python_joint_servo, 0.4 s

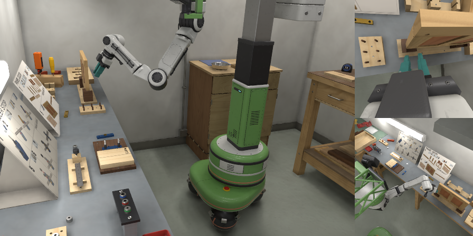R joints -32 36 59 113 -27 -95 -51, 824 -194 172, 50 -24 -84, 6 -95 30, 22. Torso joints 503. Base. Camera 1001 1582 622, -33 -86 -38, -94 35 4
arm.servo_j([-0.563, 0.635, 1.034, 1.979, -0.480, -1.662, -0.894])
arm.gripper.move(0.022)
torso.move(0.503)
base.move(0.000, 0.000, 0.000)

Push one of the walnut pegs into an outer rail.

arm.servo_j([-0.728, 0.676, 1.130, 1.855, -0.580, -1.717, -0.582])
